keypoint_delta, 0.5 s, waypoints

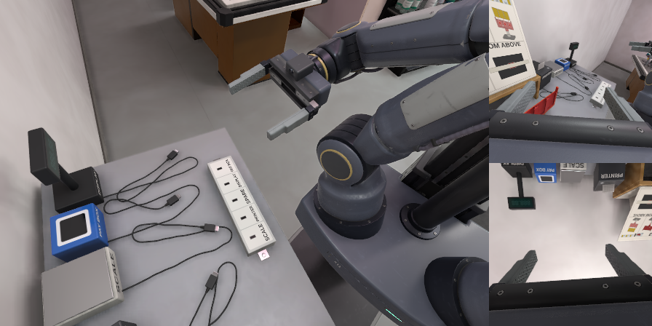R 33 312 332, -82 23 -52, 55 6 -84, 110. L 190 367 -160, -78 16 60, 58 -17 80, 110. Base. Camera 649, 4 82 57, 100 -5 0

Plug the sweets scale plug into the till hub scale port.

R461517518546568407622545483 L500500500500500501500500500 B500500500
